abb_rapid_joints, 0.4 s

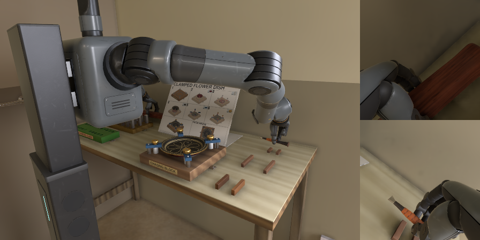R joints 62 66 -90 85 58 -17 45, 688 -281 58, 7 11 -99, 97 24 10, 6, tips 17 38 122, 25 63 124, 6 60 124, -13 41 58. L joints 32 80 -59 83 55 -30 39, 600 539 46, -1 9 -100, -99 -14 0, 47, tips 16 -16 124, 26 -79 125, 6 -81 125, -13 -42 57. Torso joints 683. Base. Camera -254 -750 469, 62 73 -29, 75 -66 -4
T_ROB_R: MoveAbsJ [61.8,65.7,-90.0,84.9,58.2,-17.3,45.5], vmax, fine, tool0;
T_ROB_R: g_MoveTo 6.3;
T_ROB_R: Set_thumb [16.6,38.4,122.5];
T_ROB_R: Set_index [25.0,62.9,123.8];
T_ROB_R: Set_middle [5.6,59.6,124.3];
T_ROB_R: Set_ring [-13.4,41.3,57.9];
T_ROB_L: MoveAbsJ [31.6,80.0,-59.3,83.2,55.4,-29.5,39.4], vmax, fine, tool0;
T_ROB_L: g_MoveTo 47.3;
T_ROB_L: Set_thumb [15.6,-16.0,123.8];
T_ROB_L: Set_index [26.5,-79.0,124.7];
T_ROB_L: Set_middle [5.6,-80.5,125.1];
T_ROB_L: Set_ring [-13.5,-41.9,56.8];
Set_torso [683.5];
Set_base [0.0,0.0,0.0];

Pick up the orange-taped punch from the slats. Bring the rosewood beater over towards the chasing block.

T_ROB_R: MoveAbsJ [66.8,70.1,-90.3,90.1,65.5,-20.8,41.4], vmax, fine, tool0;
T_ROB_R: g_MoveTo 0.0;
T_ROB_R: Set_thumb [22.1,72.8,103.7];
T_ROB_R: Set_index [23.2,45.5,116.2];
T_ROB_R: Set_middle [5.6,39.1,113.2];
T_ROB_R: Set_ring [-13.3,41.3,57.8];
T_ROB_L: MoveAbsJ [23.2,101.4,-54.9,105.0,56.1,-27.4,49.0], vmax, fine, tool0;
T_ROB_L: g_MoveTo 32.5;
T_ROB_L: Set_thumb [21.5,-58.0,109.8];
T_ROB_L: Set_index [24.5,-55.7,119.9];
T_ROB_L: Set_middle [5.6,-56.8,117.9];
T_ROB_L: Set_ring [-13.4,-42.6,56.2];
